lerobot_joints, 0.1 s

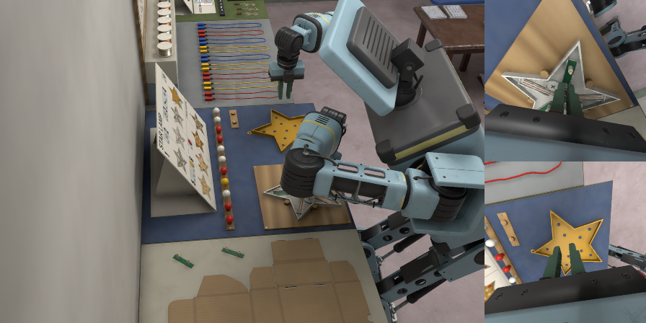R joints 135 80 -93 124 97 -96 -55, 404 -380 121, 1 0 -100, -99 -17 -1, 16. L joints 127 -4 -100 114 -94 90 -20, 327 -54 35, 15 14 -98, -67 74 0, 6. Torso joints 323. Base. Camera 569 1186 1222, -1 -74 -67, -100 0 1
{"right_j1.pos": 135.1, "right_j2.pos": 79.8, "right_j3.pos": -93.5, "right_j4.pos": 124.3, "right_j5.pos": 96.5, "right_j6.pos": -95.5, "right_j7.pos": -54.9, "right_grip.pos": 15, "left_j1.pos": 127.5, "left_j2.pos": -4.3, "left_j3.pos": -99.8, "left_j4.pos": 113.5, "left_j5.pos": -93.6, "left_j6.pos": 90.1, "left_j7.pos": -20.3, "left_grip.pos": 6, "t1.pos": 323.1, "forward.pos": 0.0, "left.pos": 0.0, "turn_left.pos": 0.0}

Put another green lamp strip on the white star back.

{"right_j1.pos": 135.1, "right_j2.pos": 79.9, "right_j3.pos": -93.5, "right_j4.pos": 124.4, "right_j5.pos": 96.5, "right_j6.pos": -95.6, "right_j7.pos": -54.9, "right_grip.pos": 15, "left_j1.pos": 127.4, "left_j2.pos": -4.3, "left_j3.pos": -99.9, "left_j4.pos": 113.5, "left_j5.pos": -93.8, "left_j6.pos": 90.0, "left_j7.pos": -20.3, "left_grip.pos": 19, "t1.pos": 323.0, "forward.pos": 0.0, "left.pos": 0.0, "turn_left.pos": 0.0}
